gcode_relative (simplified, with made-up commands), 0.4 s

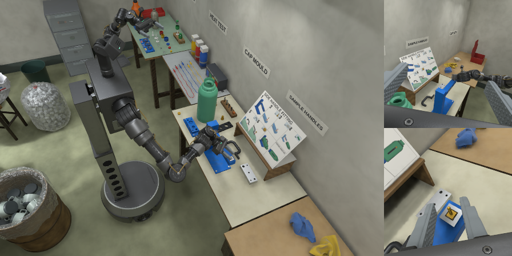R 575 -516 249, 52 -63 -57, -77 -64 0, 34. L 407 224 710, 37 -92 -8, -93 -37 -9, 110. Base. Camera -52 -1175 1505, 31 58 -76, 90 -44 3

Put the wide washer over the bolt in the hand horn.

T1 G91 G1 X1.4 Y63.0 Z44.9 A1.5 B0.7 C4.9 S34.3
